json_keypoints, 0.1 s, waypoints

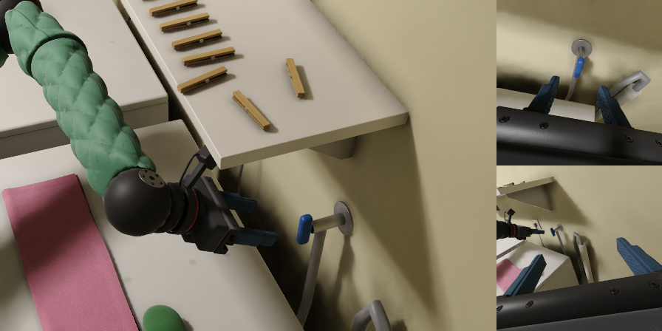R 872 145 1186, 10 98 -15, 99 -10 2, 110. L 668 596 1071, 62 61 -50, 71 -71 0, 60. Camera 886 -188 1942, -21 70 -68, 93 36 7
{"right": {"points": [860.4, 26.5, 1203.5, 807.8, 151.0, 1184.9, 937.2, 138.1, 1187.2]}, "left": {"points": [593.9, 523.1, 1130.2, 696.1, 568.1, 1070.7, 639.6, 624.8, 1070.3]}}

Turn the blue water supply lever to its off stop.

{"right": {"points": [860.6, 26.4, 1203.0, 808.1, 151.0, 1184.5, 937.4, 138.0, 1186.8]}, "left": {"points": [598.3, 528.1, 1126.3, 696.9, 576.6, 1066.7, 647.5, 626.2, 1066.5]}}
